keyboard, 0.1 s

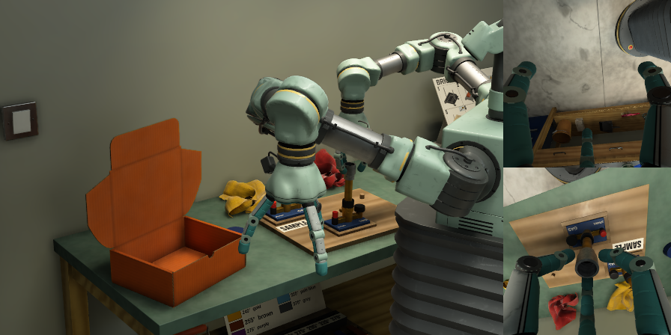R 258 727 2060, 0 100 0, -98 0 17, 39, tips 0 -28 146, 23 13 146, -24 14 147. L 72 578 1241, 0 100 0, 53 0 85, 142, tips 0 82 147, 71 -41 147, -71 -41 147. Base. Camera 913, 0 33 94, 100 0 0

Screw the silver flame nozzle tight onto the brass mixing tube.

R> d1 w1 x7 thumb 0 2 0 index -2 -1 0 middle 3 -2 0
